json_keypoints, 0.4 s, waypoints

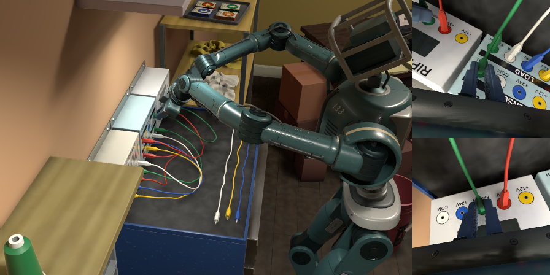R 677 -219 92, 61 3 -80, 0 100 4, 13. L 682 -76 134, 57 -28 -78, 1 94 -33, 13. Base. Camera 319 1377 1082, 11 -81 -57, -99 -15 3
{"right": {"points": [604.2, -223.0, 187.8, 676.9, -235.4, 91.7, 676.9, -202.7, 93.0]}, "left": {"points": [613.9, -42.7, 226.7, 682.0, -60.4, 128.2, 681.7, -91.3, 139.0]}, "base": [0.0, 0.0, 0.000]}

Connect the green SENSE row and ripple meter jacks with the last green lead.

{"right": {"points": [599.9, -222.6, 190.0, 671.3, -229.0, 93.2, 671.3, -208.5, 94.0]}, "left": {"points": [611.9, -42.8, 226.6, 680.4, -66.2, 130.4, 680.2, -85.1, 136.9]}, "base": [1.2, 0.0, 0.001]}
